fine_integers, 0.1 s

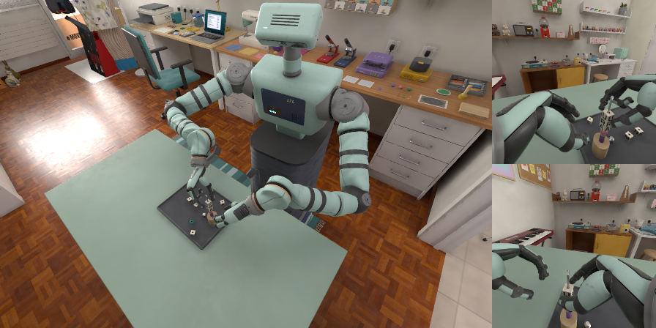R 581 -19 130, 14 67 -73, 98 -21 0, 16, tips 13 20 104, 13 59 106, 6 37 58. L 586 46 127, -6 -70 -71, -100 9 0, 30, tips 13 -18 104, 18 -61 105, 4 -60 105. Base. Camera 819 331 718, -55 -42 -73, -57 82 -5
58054,-1933,12982,-19884,-16064,-7846,1562,1328,1972,10438,1299,5880,10557,565,3708,5815,58607,4626,12654,16679,-18315,6914,2954,1297,-1840,10394,1771,-6064,10493,353,-6043,10489,0,0,0

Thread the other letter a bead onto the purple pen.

57963,-2460,13033,-19885,-16064,-7845,1556,1333,1985,10437,1302,5908,10555,565,3608,6215,58610,4623,12653,16682,-18317,6908,2963,1311,-1816,10396,1768,-6074,10492,352,-6051,10486,1,9,0
